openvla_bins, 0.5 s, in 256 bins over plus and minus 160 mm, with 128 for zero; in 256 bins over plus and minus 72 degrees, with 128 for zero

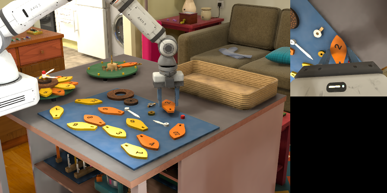R 89 25 1539, 3 93 36, 99 -6 8, 52. Base. Camera 625, -2 -93 -36

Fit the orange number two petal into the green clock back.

101 84 190 129 168 143 98 128 128 128
